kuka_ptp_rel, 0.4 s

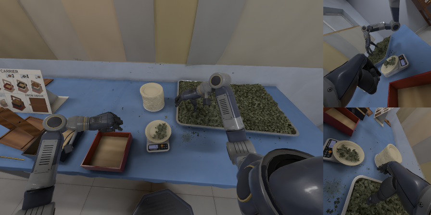R joints 45 47 -38 90 59 -97 -43, 520 -246 903, 5 -4 -100, 58 82 -1, 95, tips 15 -8 124, 21 102 125, 4 102 125, -13 103 122, -28 101 104. L joints 56 38 -56 92 96 -86 -73, 452 119 899, 15 -49 -86, 1 87 -50, 0, tips 21 -44 80, 17 -47 124, 6 -43 75, -10 -40 66, -22 -38 60. Torso joints 521. Base. Head -12 47. Camera 111 -16 1382, 67 -14 -73, -21 -98 0

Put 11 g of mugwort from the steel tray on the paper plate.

R: PTP_REL {A1 5.67, A2 7.61, A3 3.24, A4 -14.12, A5 5.37, A6 -1.56, A7 -12.51}
R: GRIP(95.1)
